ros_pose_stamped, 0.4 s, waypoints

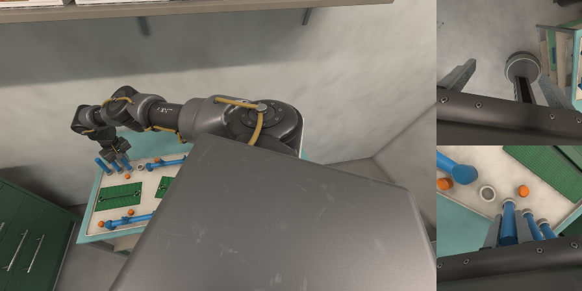R 646 -349 76, 0 0 -100, 25 97 0, 21. L 529 332 390, 0 0 -100, 0 -100 0, 110. Base. Head -70 51. Camera 76 -71 761, 22 -59 -78, -94 -34 0
right_pose: {position: {x: 0.6460, y: -0.3493, z: 0.0755}, orientation: {x: -0.127, y: -0.992, z: -0.001, w: 0.002}}
right_gripper: {position: 0.0211}
left_pose: {position: {x: 0.5292, y: 0.3319, z: 0.3905}, orientation: {x: 1.000, y: 0.000, z: 0.000, w: 0.000}}
left_gripper: {position: 0.1100}
base: {forward: 0.0000, left: 0.0000, turn_left: 0.000}
head: {pan: -1.221, tilt: 0.888}

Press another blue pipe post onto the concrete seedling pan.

right_pose: {position: {x: 0.6453, y: -0.3497, z: 0.0873}, orientation: {x: -0.127, y: -0.992, z: -0.001, w: 0.001}}
right_gripper: {position: 0.0000}
left_pose: {position: {x: 0.5292, y: 0.3318, z: 0.3906}, orientation: {x: 1.000, y: 0.000, z: 0.000, w: 0.000}}
head: {pan: -1.220, tilt: 0.888}
